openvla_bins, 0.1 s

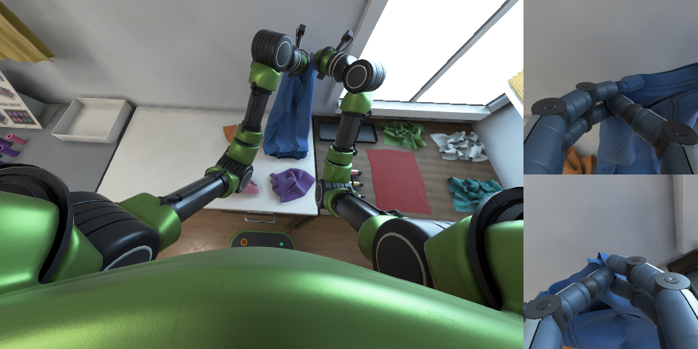R 201 -387 611, 4 -52 85, 89 41 21, 0, tips 0 -6 145, 12 4 147, -12 5 145. L 100 -391 613, 4 -52 86, 96 25 11, 0, tips 0 5 144, 12 -3 146, -12 -5 146. Base. Head 3 66. Camera 1600, 0 -41 -91

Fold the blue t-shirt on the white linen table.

128 132 119 129 128 128 0 128 128 128 128 128 128 128 128 128 128 132 119 129 128 128 1 128 128 128 128 128 128 128 128 128 128 128 128 128 128
